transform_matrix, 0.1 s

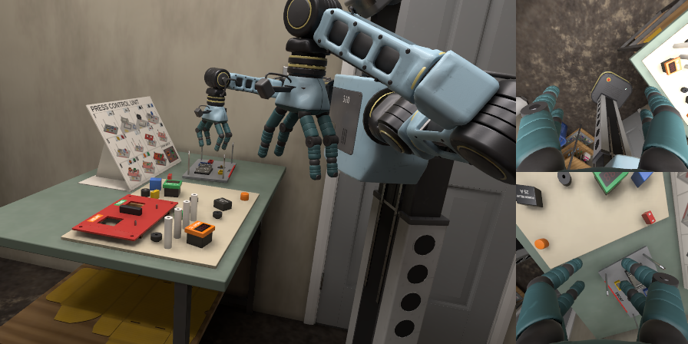R 419 -371 959, 1 0 -100, 74 -68 1, 52, tips 19 -34 131, 19 34 131, -19 34 131, -19 -34 131. L 301 300 1092, 0 0 -100, 48 -88 0, 112, tips 19 66 131, 19 -66 131, -19 -66 131, -19 66 131. Base. Camera 456 878 1237, -15 -95 -28, -99 13 9
right matrix: 0.676 0.737 0.012 0.419 0.737 -0.676 -0.005 -0.371 0.005 0.012 -1.000 0.959; gripper: 0.052; thumb: 0.019 -0.034 0.131; index: 0.019 0.034 0.131; middle: -0.019 0.034 0.131; ring: -0.019 -0.034 0.131
left matrix: 0.879 0.476 -0.001 0.301 0.476 -0.879 -0.002 0.300 -0.002 0.001 -1.000 1.092; gripper: 0.112; thumb: 0.019 0.066 0.131; index: 0.019 -0.066 0.131; middle: -0.019 -0.066 0.131; ring: -0.019 0.066 0.131
base: 0.000 0.000 0.000

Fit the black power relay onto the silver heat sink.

right matrix: 0.367 0.930 0.009 0.411 0.930 -0.367 0.008 -0.318 0.011 0.006 -1.000 0.957; index: 0.019 0.034 0.132; middle: -0.019 0.034 0.132
left matrix: 0.879 0.476 -0.001 0.301 0.476 -0.879 -0.003 0.300 -0.002 0.002 -1.000 1.092
